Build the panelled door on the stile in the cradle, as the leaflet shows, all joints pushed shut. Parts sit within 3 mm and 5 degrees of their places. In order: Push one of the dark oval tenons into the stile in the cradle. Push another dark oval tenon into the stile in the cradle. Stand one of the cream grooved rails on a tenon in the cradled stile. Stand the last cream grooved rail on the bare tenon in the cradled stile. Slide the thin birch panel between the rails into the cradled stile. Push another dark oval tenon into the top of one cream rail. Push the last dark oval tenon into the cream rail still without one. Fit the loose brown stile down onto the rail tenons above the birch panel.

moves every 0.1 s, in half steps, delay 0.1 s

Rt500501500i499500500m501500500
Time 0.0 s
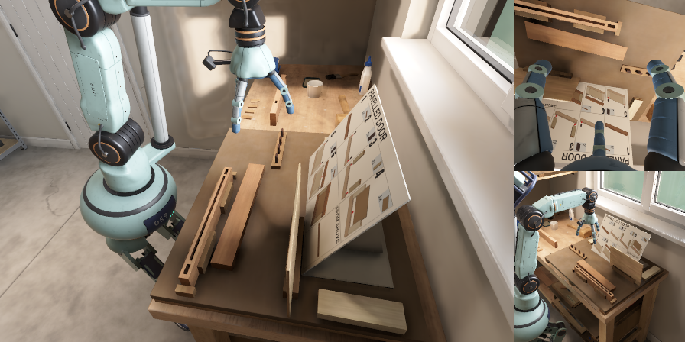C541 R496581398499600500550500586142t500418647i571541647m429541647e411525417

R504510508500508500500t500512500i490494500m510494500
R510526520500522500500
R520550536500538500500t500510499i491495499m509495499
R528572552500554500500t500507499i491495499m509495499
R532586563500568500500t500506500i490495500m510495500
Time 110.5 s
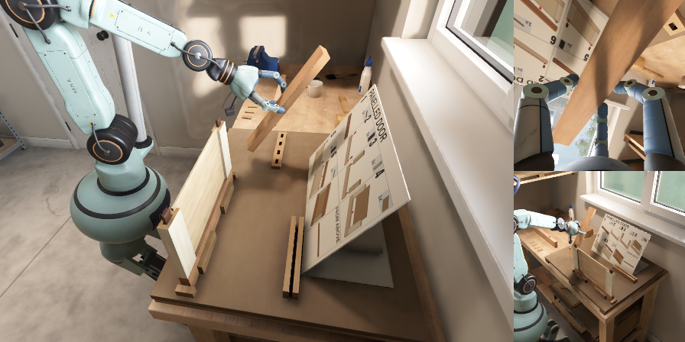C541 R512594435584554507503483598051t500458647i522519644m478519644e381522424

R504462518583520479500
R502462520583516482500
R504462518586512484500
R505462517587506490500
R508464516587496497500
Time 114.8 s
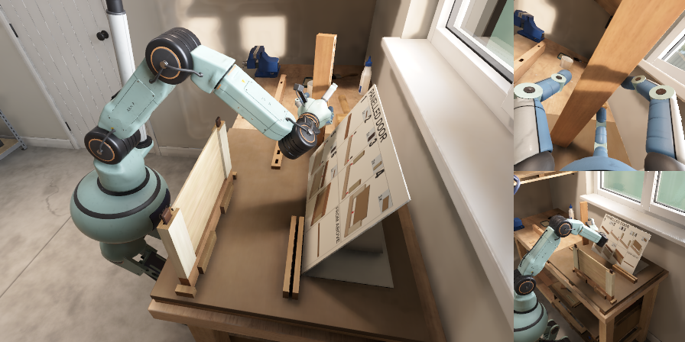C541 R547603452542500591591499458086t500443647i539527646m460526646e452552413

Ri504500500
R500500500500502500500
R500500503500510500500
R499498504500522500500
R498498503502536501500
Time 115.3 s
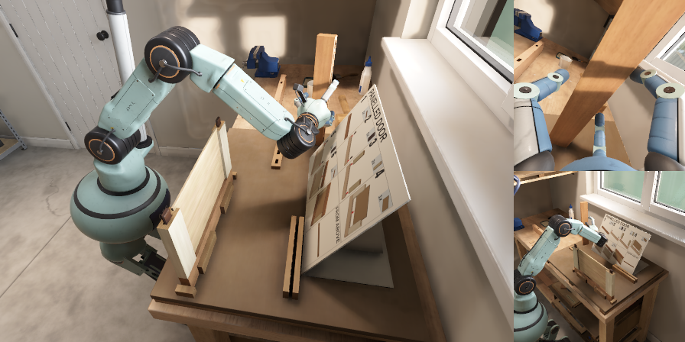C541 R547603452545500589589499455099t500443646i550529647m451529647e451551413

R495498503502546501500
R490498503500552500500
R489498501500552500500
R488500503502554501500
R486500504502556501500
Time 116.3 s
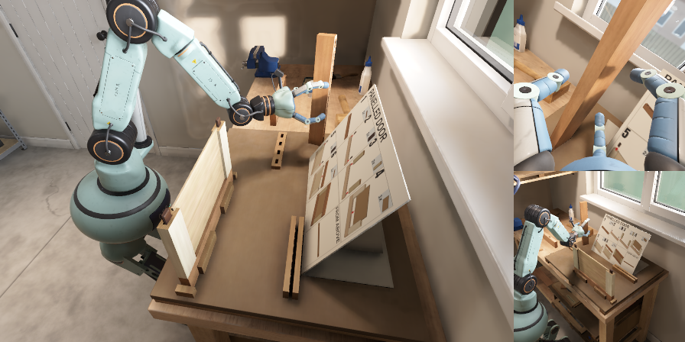C541 R543602452599500517517500401099t500443646i550529647m451529647e430533430

R491500518500556500500t500511500i490494500m510494500
R492500519502554501500t500508500i490494500m510494500
R494500518503548500500t500502500i497498500m503498500
R495500516501540498500t500507499i491495499m509495499
R497500510500528500500t500502500i497498500m503498500
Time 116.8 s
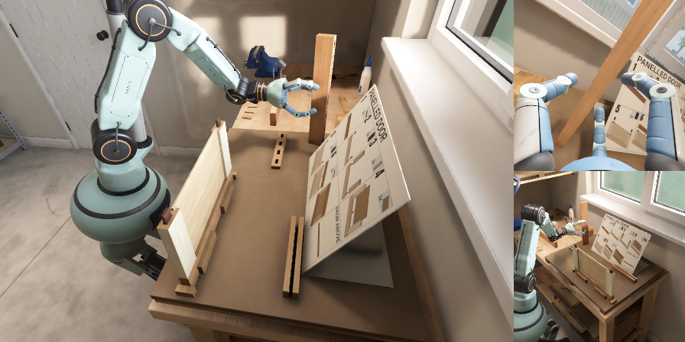C541 R540603455595501468468500405072t500456647i538522647m462522647e433536443

R499500504500514500500t500507498i491495498m509494498
Rt500499500i501501500m498501500
hold
hold
hold
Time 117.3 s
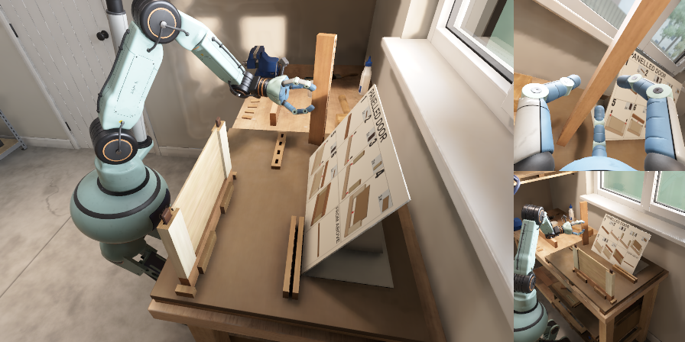C541 R539602456590500456456500410063t500460646i534520646m466519646e436539447

hold
hold
hold
hold
hold
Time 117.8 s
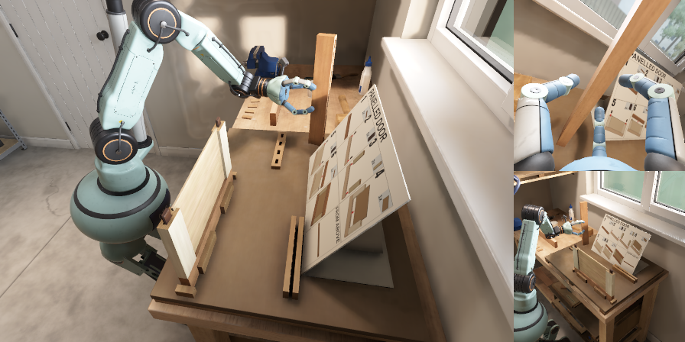C541 R540602456590500456456500410066t500459646i535521646m464521646e436539447

hold
hold
hold
hold
hold
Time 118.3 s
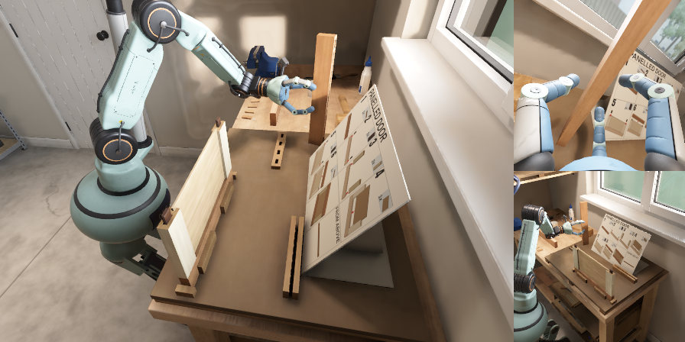C541 R540602456590500456456500410066t500459646i535521646m464521646e436539447

hold
R512500494500506500500
R521500489500510500500t500505500i495497500m505497500
R516502492t500511500i490494500m510494500
Rt500511500
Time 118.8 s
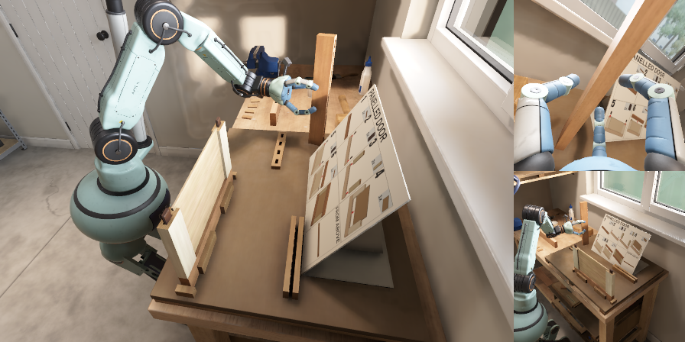C541 R542602455588500453453500412065t500459646i534520646m465520646e437540448

Rt500511500i490494500m510494500
Rt500511500i490494500m510495500
Rt500511500i490494500m510495500
Rt500502499i497498499m503498499
Rt500511495i486491493m514491493
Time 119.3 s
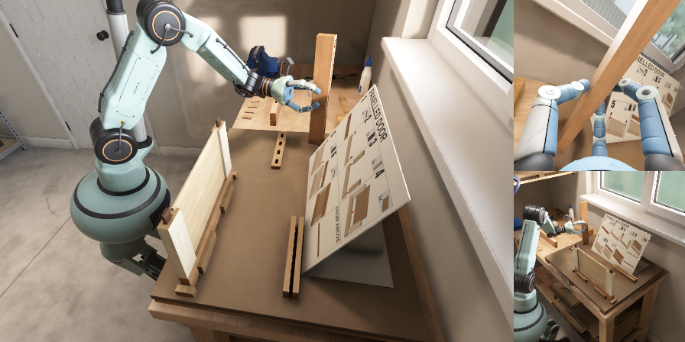C541 R543603455588500452452500412031t500477647i520512647m480512647e438540448

Rt500522488i475484483m525484483
Rt500528484i470481477m530481478
Rt500529483i480483483m519483484
Rt500532482i485481487m513482488
Rt500531482i486480486m512480488
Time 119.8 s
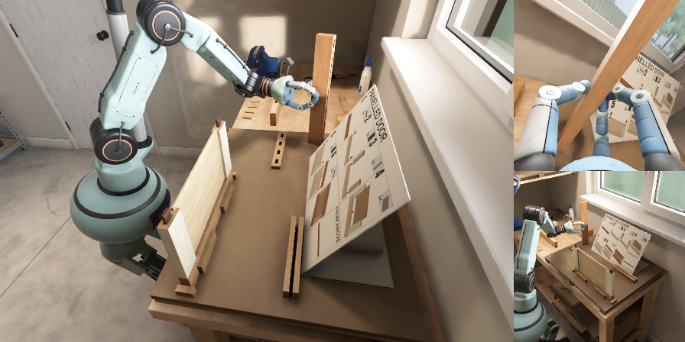C541 R543603455588500452452500412014t500478645i506510641m494510640e438540448

Rt500529484i487479486
hold
R500496500i488478486m511479488
R500478500
R497456498498496503500t500530483i489478487m509478489
R487450484496482512500
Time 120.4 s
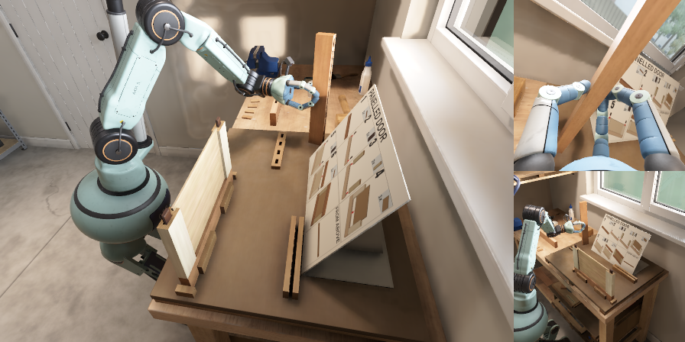C541 R543601455588500452452500412013t500477646i506509641m494509641e437540448

R475454470491468521500t500531482i491478487m508478489
R462458452484460530500t500529484i481483481m519483482
R452462442474454536500
R444468435467454538500
R439470432460456537500
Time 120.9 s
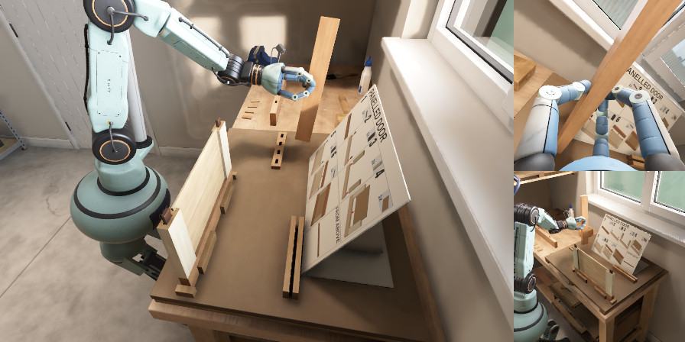C541 R535590446596517479482480404013t500478646i505509642m494509641e412526430

R439472432456460537500
R444478435456466537500
R449478439456464534500
R445476434453456537500
R442480429453454537500
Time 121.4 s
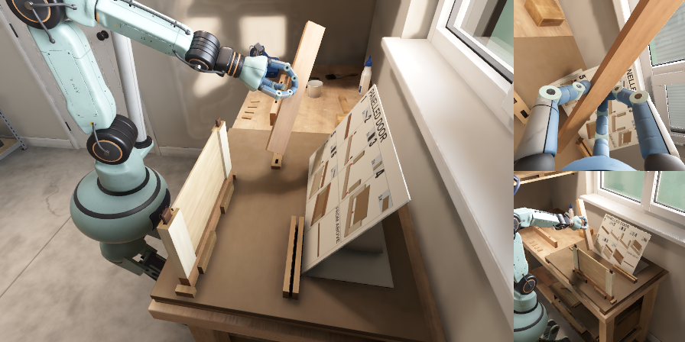C541 R519584429589546502530446421013t500478646i505509641m494509641e383522425

R443480427455454538500
R450482435459454542500
R456484440464458543500
R461484443468462544500
R461484446472462549500
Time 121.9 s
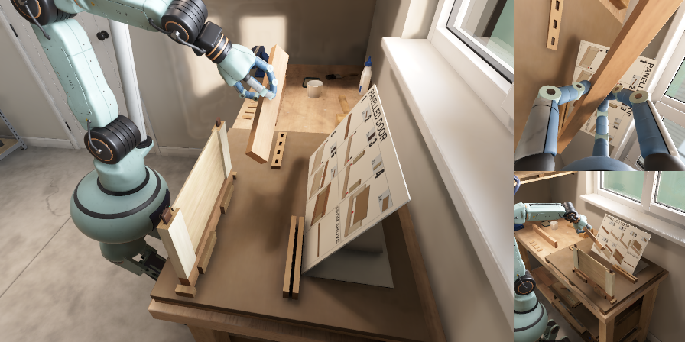C541 R504579412563577511576443468013t500478646i505509641m494509641e382522433

R464486452476464550500
R469488452480466551500
R469490452483470550500
R469492452487476548500
R455490441490492538500
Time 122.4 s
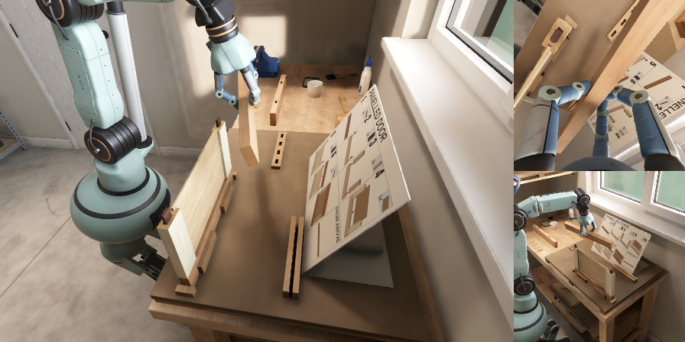C541 R491576397518598506598481507013t500478646i505510641m494509641e399523427

R439490426494516518500
R426490416495530506500
R424492415495534503500
R435500424496532505500
R451510439498526506500
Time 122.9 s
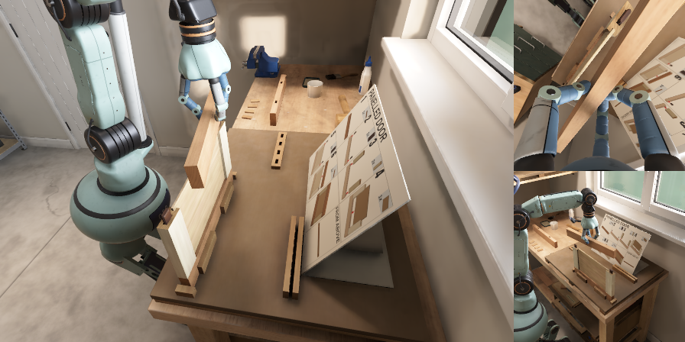C541 R473573377500600500600500495014t500478646i505510641m494510641e402523426

R469522458499518504500
R489534479502510504500
R499530492
R501514498
hold
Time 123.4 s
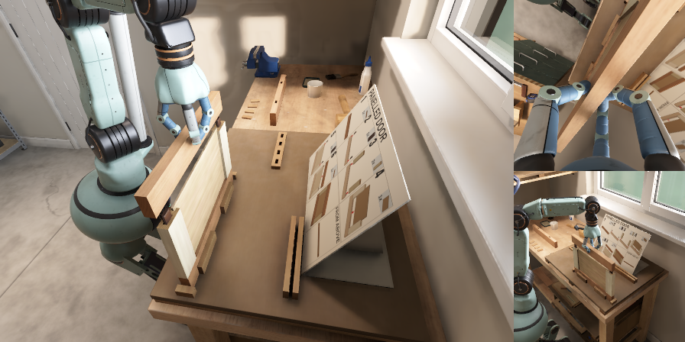C541 R464579367496600501598504480014t500478646i505510641m494510641e403524425

R502498501
hold
hold
R506498502502498501500
R512500504506494502500
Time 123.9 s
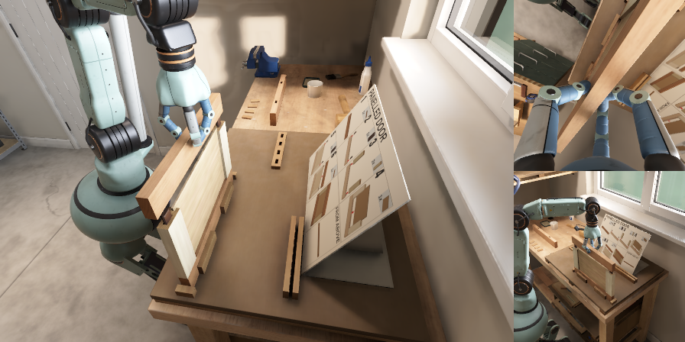C541 R465580367496600500598504480014t500478646i505510641m494510641e403524425

R510502503
R503504500
R499502502
R499504502
R500508500
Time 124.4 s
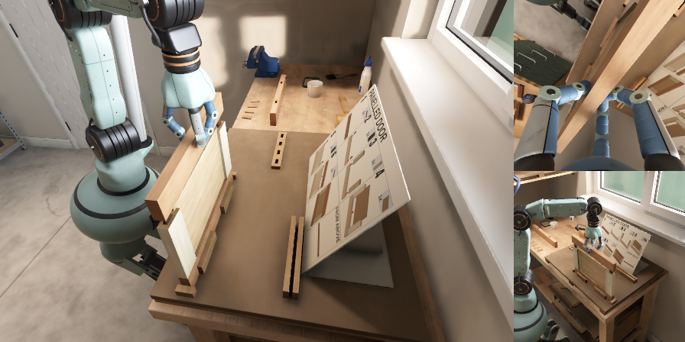C541 R466580368495600503598505483014t500478646i505510641m494510641e404524424

R500510500
R500504497
R500500497
R500504500497500500500
R500508500494500501500
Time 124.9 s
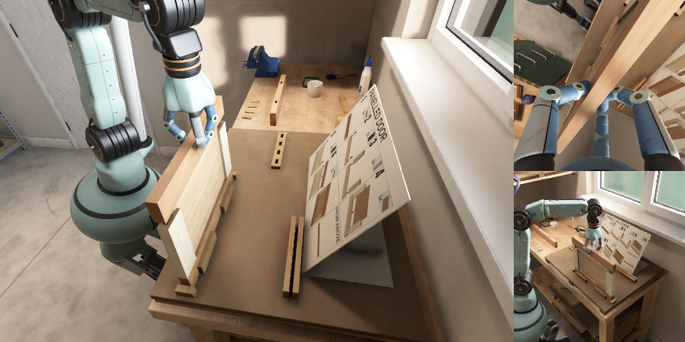C541 R466582368495600503598505483014t500478646i505510642m494510641e404524424

R499508502
R502508501
hold
R500502500
hold
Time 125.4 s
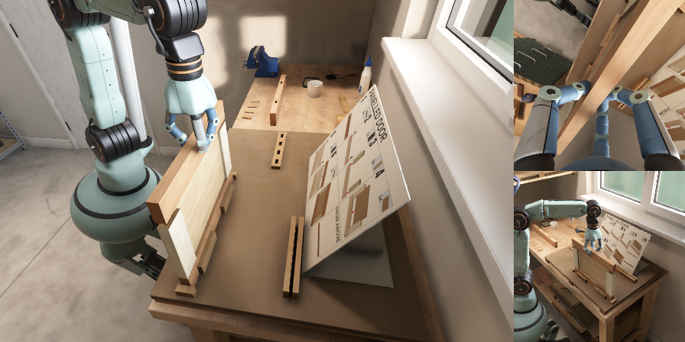C541 R466584368495600500598505483013t500478646i505510641m494510641e403524425

hold
R500508500
R500518500503500500500
R500520500
R501516498
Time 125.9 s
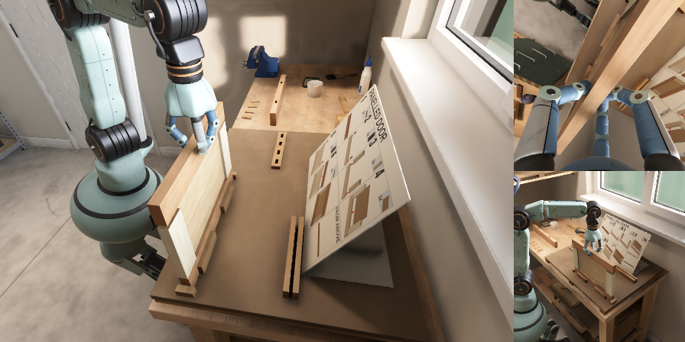C541 R466586368495600501598505483013t500478646i505510641m494510641e403524425

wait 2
R500504500
R500502500t500523489i485487487m515487488
R500500500t500508497i495495496m505495496
Rt500499500i501500500m499500500
Rt500497500i502501500m497501500
Rt500495500i504502500m496502500
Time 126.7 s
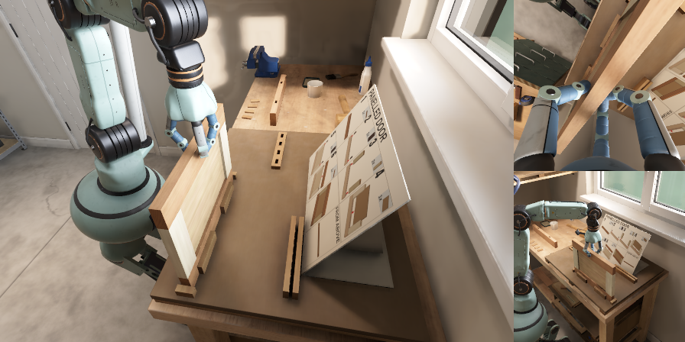C541 R466587368495600502598505483016t500476646i506510642m494510641e404524424

Rt500490500i514505503m486505503
Rt500490500i518505504m484505504
Rt500497500i515504504m486504504
Ri509502502m491502502
Rm495501501
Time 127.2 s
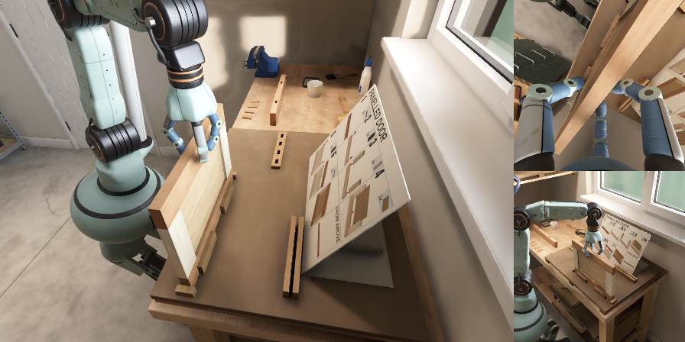C541 R466587368495600502598505483043t500465646i522515645m478515645e404524424

R500496500i503500501m497500501
R500478500
R500458497
R498450493
R496452482t500505500i495497500m505497500
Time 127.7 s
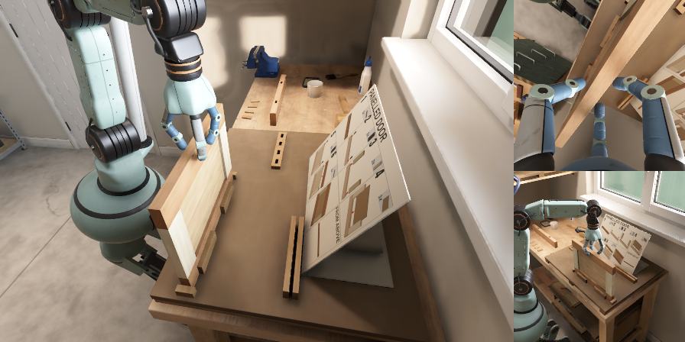C541 R466582368495600502598505483047t500468646i527516647m473516646e404524424

R489470456500500497500t500511500i489494500m510494500
R480490428t500511500m510494500
R473498402498502499500t500511500i489494499m510494500
R471498385497502498500t500511500i489494499m510494500
R471498385t500510501i495497500m504497500
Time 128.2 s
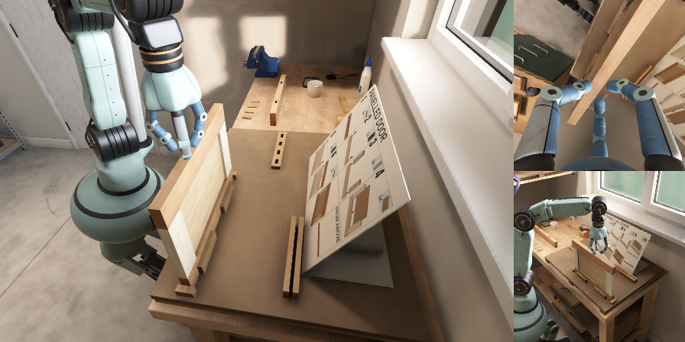C541 R462575353497600502598503482024t500480646i517510647m483510647e409526418

R473502402498500499500t500504500i496497500m505497500
R480508431498502499500i499499499m502499499
R488514457t500507496i489494494m512493494
R495520481t500501500i499500500m502499500
R499524494t500509495i489494493m512493493
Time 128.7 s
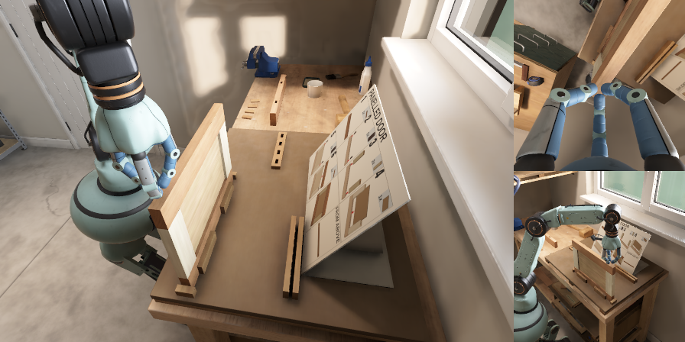C541 R456577330499600501598501481005t500489646i509505645m491505645e414530403

R502522501t500511494i486492491m514492490
R502520501498500499500t500498501i502501501m499501501
R502524501t500503499i496498498m505498498
R500530500t500512494i485492491m516492491
Rt500521487i476486481m526486480
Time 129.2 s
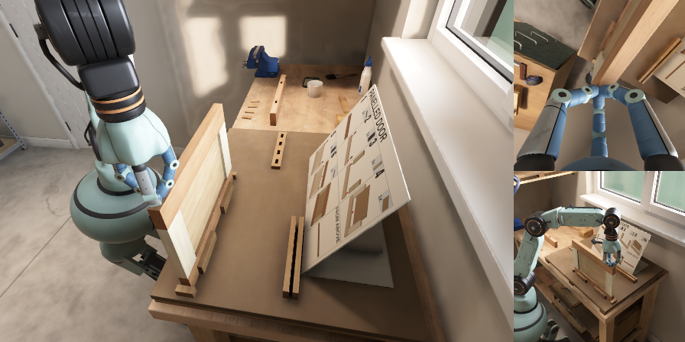C541 R456580329500600499598500481000t500491645i506503643m494502643e413530404

R503530500t500523484i473484476m528485475
Ri473485477m528485476
Rt500521486m527485477
R503524500t500521486
R503508500t500515491i481489486m520489486
R503488502t500502499i495498498m505498498
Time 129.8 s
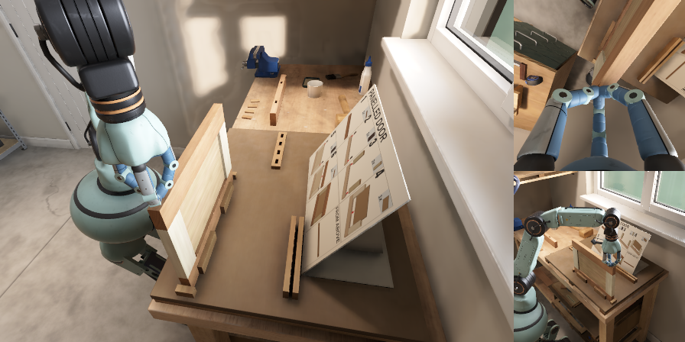C541 R456580329500600499598500481000t500493644i505502642m495502643e413530404

R504472511t500493502i507505503m493505503
R506464525t500496502i505504503m496503503
R510476549t500503499i496498498m505498498
R515492575t500501501i500500501m500500501
R519498599t500508496i490494494m510495494
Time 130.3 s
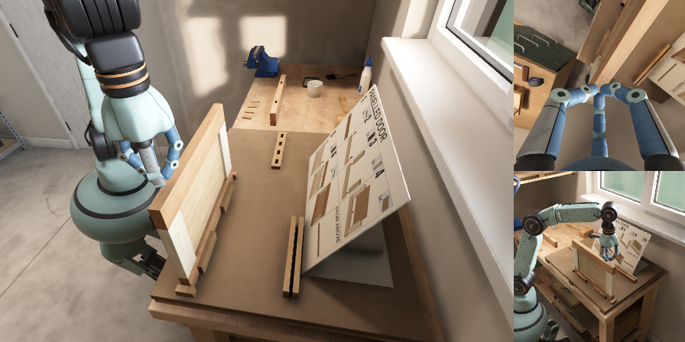C541 R458575337499600500598501481001t500490645i507504644m493504645e412529407

R520500613t500498501i502502501m498501501
R521500619t500508496i490494494m511494494
R523500620t500503499i496498498m505498498
R524500621t500504498i495497498m506497497
R524500621t500497502i504503503m497502502
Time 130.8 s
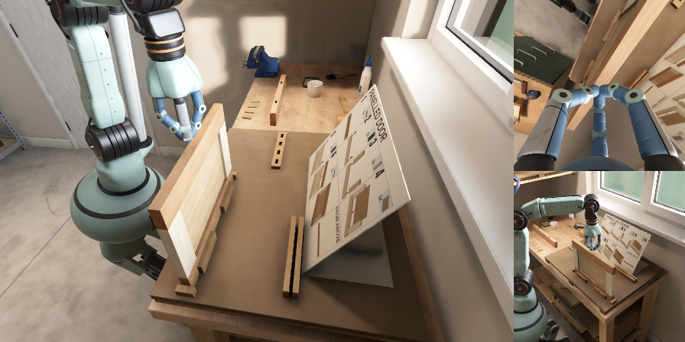C541 R464575368499600499598501481000t500492645i507503644m494503645e402524426

R523500620t500501500i499500500m501500500
R524500618t500499501i502501501m498502501
R521500606i501501501
R518502593m498501501
R514510567
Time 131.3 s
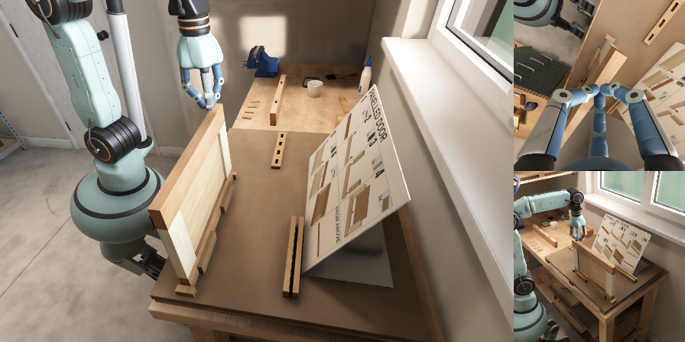C541 R469575399499600499598501481003t500490646i509505646m492505646e390522431

R509516540
R505520517
R502522504
R502522501
R503520500
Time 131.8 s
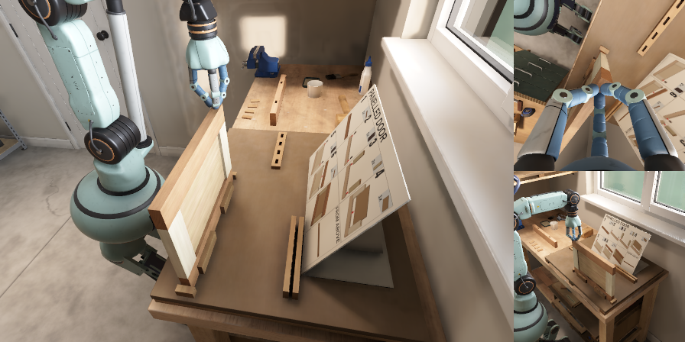C541 R471579407499600500598501481003t500490646i509505646m492504646e387522430

R501526498
R501532498m498502502
R501532498t500499501i503502503
Rt500502499i499500500m502500500
Rt500508496i491495495m509495495
Rt500514492i484491489m516491489
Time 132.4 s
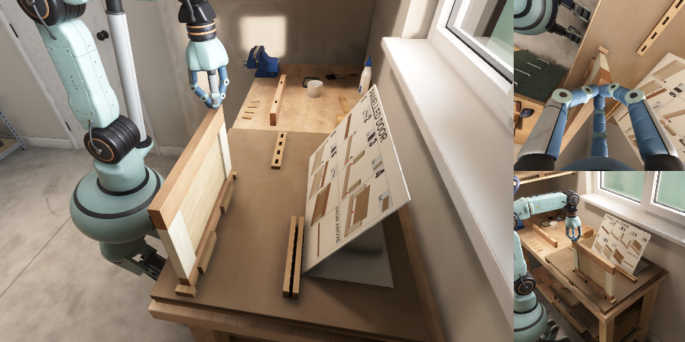C541 R471580407500600500598500481000t500491645i506503644m493504644e387522430

R503526500t500516491i482490487m518489487
R503510500t500510494i488493492m513493492
R501488498t500500499i499498500m501500500
R500466500t500492502i507504503m493504503
R494446501t500489502i510506503m490506503
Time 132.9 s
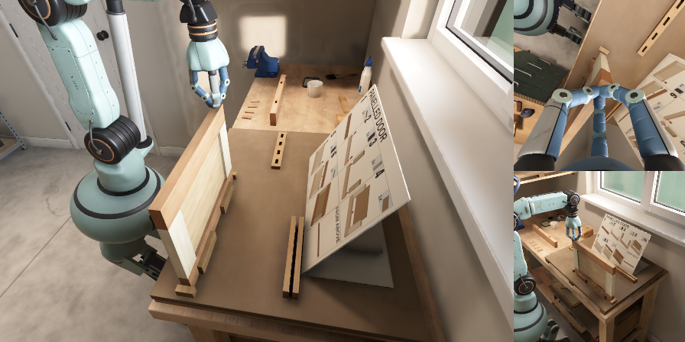C541 R471579407499600500598501481000t500492644i506503643m494503643e387522430

R483436502t500479502i519511503m481511503
R471430505t500471501i526515501m474515501
R458422508t500471500i527516500m473516500
R453420508i519511500m481511500
R461438507
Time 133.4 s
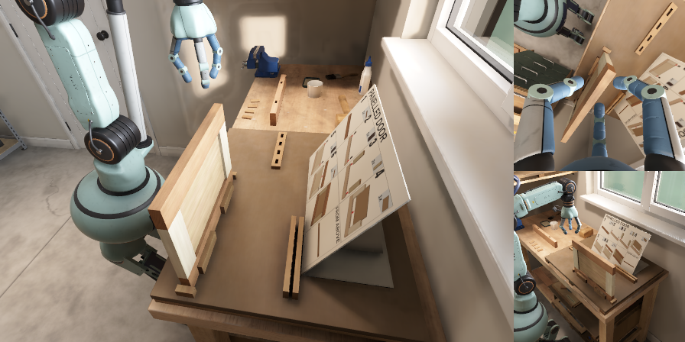C541 R465561408499600500598501481060t500460647i532518647m468518647e384522431

R473458505
R488480503
hold
hold
hold
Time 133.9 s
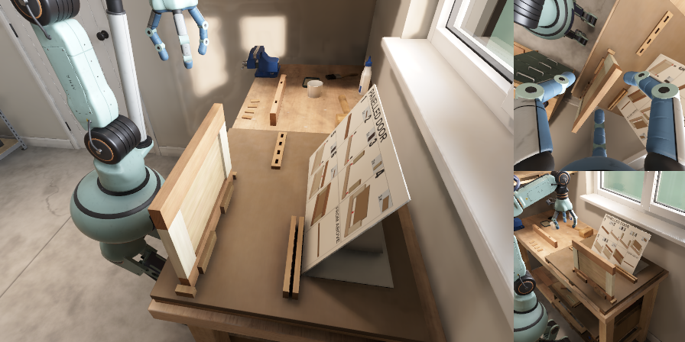C541 R459551409499600500598501481081t500451646i542524647m458524647e382522432

hold
hold
hold
hold
hold
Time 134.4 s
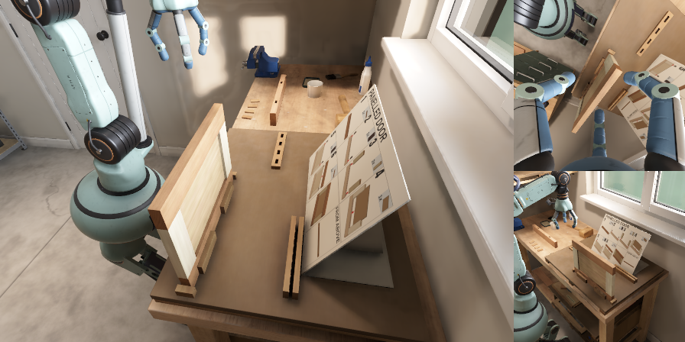C541 R459551409499600500598501481081t500451646i542524647m458524647e382522432

hold
hold
hold
hold
hold
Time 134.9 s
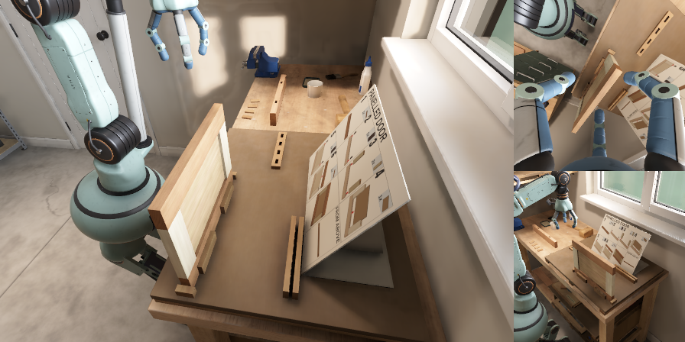C541 R459551409499600500598501481081t500451646i542524647m458524647e382522432

done
